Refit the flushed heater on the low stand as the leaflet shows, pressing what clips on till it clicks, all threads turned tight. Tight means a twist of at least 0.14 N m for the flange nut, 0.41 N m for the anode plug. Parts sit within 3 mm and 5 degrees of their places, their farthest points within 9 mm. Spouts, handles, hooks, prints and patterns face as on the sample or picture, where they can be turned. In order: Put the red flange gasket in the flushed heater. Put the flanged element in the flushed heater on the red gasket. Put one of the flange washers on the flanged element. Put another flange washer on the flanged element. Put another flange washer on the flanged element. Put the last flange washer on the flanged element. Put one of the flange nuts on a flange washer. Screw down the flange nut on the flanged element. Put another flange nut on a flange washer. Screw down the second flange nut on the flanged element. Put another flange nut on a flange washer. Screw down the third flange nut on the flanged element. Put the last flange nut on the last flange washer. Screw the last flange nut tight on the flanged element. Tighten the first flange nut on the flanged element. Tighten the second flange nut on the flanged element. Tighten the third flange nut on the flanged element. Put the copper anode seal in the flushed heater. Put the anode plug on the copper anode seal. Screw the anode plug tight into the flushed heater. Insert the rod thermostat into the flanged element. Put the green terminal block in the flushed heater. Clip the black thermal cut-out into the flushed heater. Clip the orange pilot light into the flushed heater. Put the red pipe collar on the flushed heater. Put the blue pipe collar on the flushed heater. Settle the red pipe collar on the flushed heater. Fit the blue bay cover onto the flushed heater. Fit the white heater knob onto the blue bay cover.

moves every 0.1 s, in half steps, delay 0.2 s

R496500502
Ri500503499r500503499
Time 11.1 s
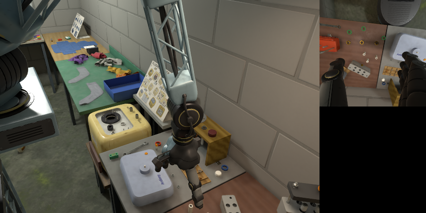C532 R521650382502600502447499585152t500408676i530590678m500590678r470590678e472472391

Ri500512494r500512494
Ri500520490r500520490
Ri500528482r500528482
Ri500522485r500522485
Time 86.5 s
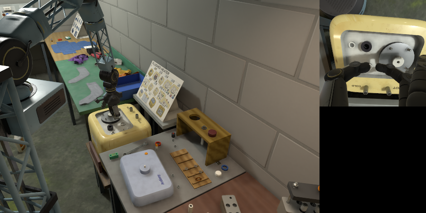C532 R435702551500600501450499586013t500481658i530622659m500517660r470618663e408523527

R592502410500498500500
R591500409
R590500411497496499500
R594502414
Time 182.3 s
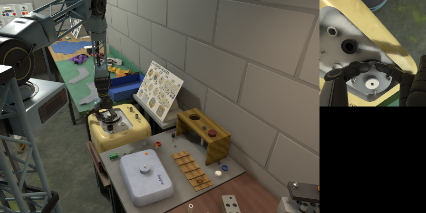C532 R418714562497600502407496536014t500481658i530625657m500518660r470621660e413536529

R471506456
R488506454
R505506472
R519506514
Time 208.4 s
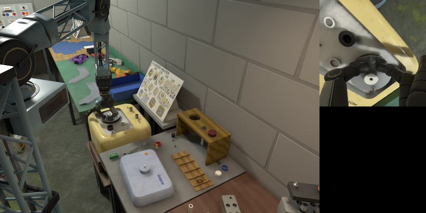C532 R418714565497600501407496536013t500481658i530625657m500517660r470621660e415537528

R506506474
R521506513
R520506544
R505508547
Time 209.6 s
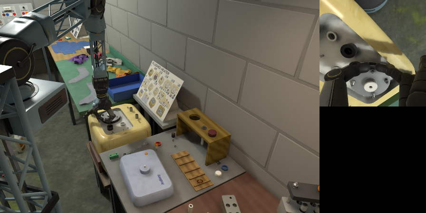C532 R416714558497600502407496536013t500481658i530625657m500517660r470621660e412535529

hold
R499506503
hold
hold
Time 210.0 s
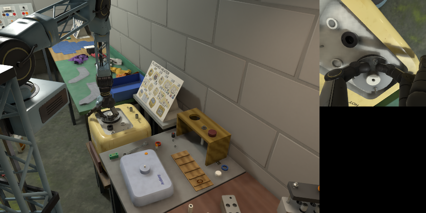C532 R420714564497600501407496536012t500482657i530625657m500517660r470621660e417537528

hold
R486506508500502500500
R475506509
R469506485
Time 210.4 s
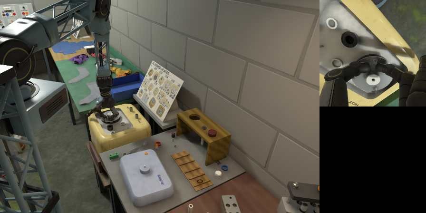C532 R419714564497600501407496536012t500482658i530625657m500517660r470621660e417537528

R475506454
R488506449
R505506472
R521506513
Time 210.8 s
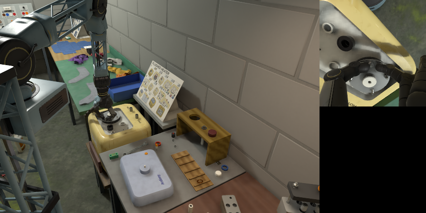C532 R416714561497600502407496537014t500480658i530625657m500517660r470621660e412536529

R521506546
R505506547
R488508527
R474508487
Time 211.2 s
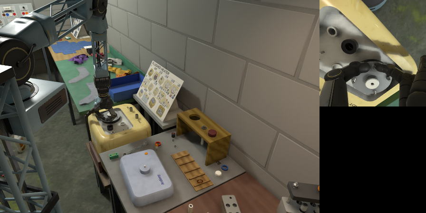C532 R418714562497600502407496537014t500481658i530625657m500518660r470621660e415536528

R470506455
R486506450
R506506474
R521506513
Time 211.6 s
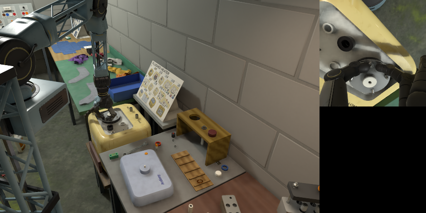C532 R416714561497600502407496537013t500480658i530625657m500517660r470621660e412536529

R521506543
R515508540
hold
hold
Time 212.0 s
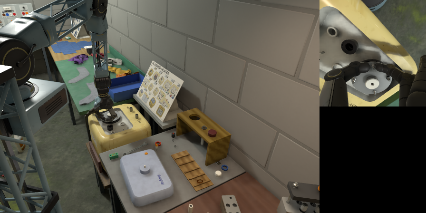C532 R418714562497600502407496537014t500481658i530625657m500518660r470621660e415536528

hold
hold
hold
R488506507
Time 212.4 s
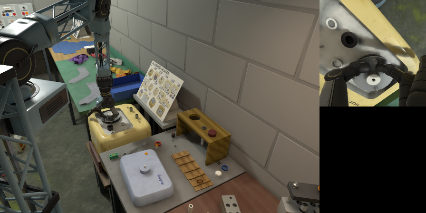C532 R419714564497600502407496537012t500482658i530625657m500517660r470621660e416537528

R476504511
R469504485
R473506455
R490506448
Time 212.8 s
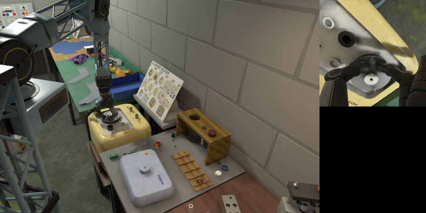C532 R417714565497600502407496537012t500481658i530625657m500517660r470621660e415537528

R507506471
R521506513
R521508546
R505508547
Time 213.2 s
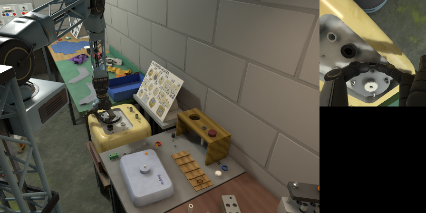C532 R416714558497600502407496537013t500481658i530625657m500517660r470621660e411534529

R486508528
R473506488
R470506455499498498500
R486506450
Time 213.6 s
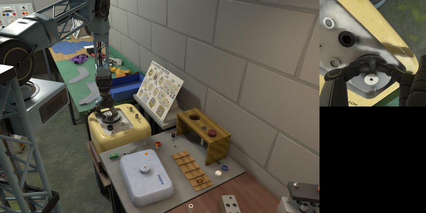C532 R418714565497600502407496537013t500481658i530625657m500517660r470621660e415537528

R506506474
R524506514
R523508542
R515508540
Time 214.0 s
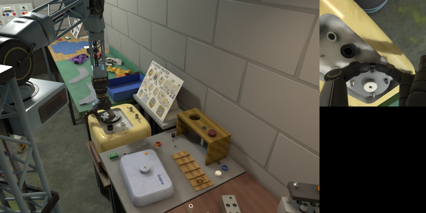C532 R416714558497600502407497536013t500481658i530625657m500517660r470621660e411535529

hold
hold
hold
hold
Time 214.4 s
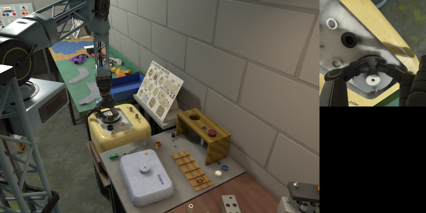C532 R419714564497600501407497536013t500481658i530625657m500517660r470621660e416537528

R497506499
R493506504
R482506512
R470506500
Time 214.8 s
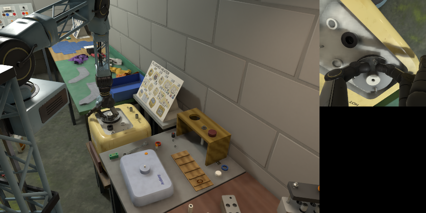C532 R419714564497600502407497536012t500482658i530625657m500517660r470621660e416537528

R469506469
R482504451
R497506458
R515506494
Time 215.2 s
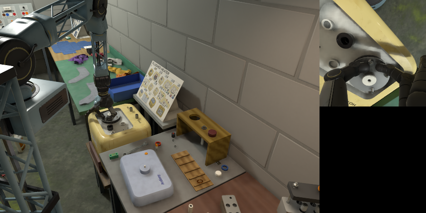C532 R416714563497600501407497536014t500480658i530625657m500517660r470621660e412536529

R523508533
R520506544498502501500
R514506529
hold
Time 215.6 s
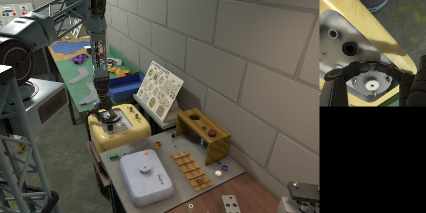C532 R417714560497600502407497536014t500481658i530625657m500518660r470621660e413536529

hold
hold
hold
R497490499
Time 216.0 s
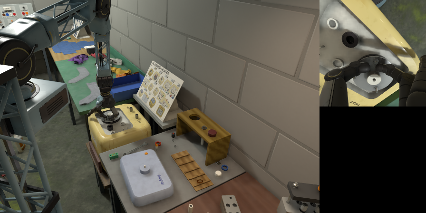C532 R420714564497600502407497537012t500481658i530625657m500517660r470621660e416537528

R501474497
R522462486500502500500
R547464469500504500500
R579476452502508499500
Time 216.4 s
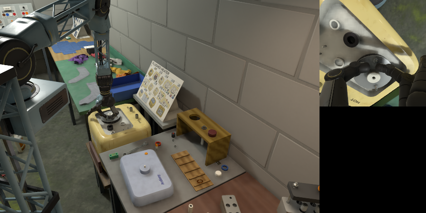C532 R420711564497600502407497537012t500481658i530625657m500517660r470621660e416534527

R598490441500510500500
R606500435500510500500
R606504435500510500500
R603508434501510497500
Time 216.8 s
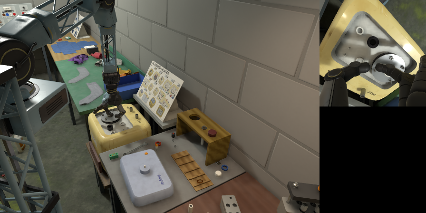C532 R435704555498600503409496541012t500481658i530625657m500517660r470621660e426525521

R604510436501510497500
R601510435501510497500
R604510436500510500500
R601510435500510500500
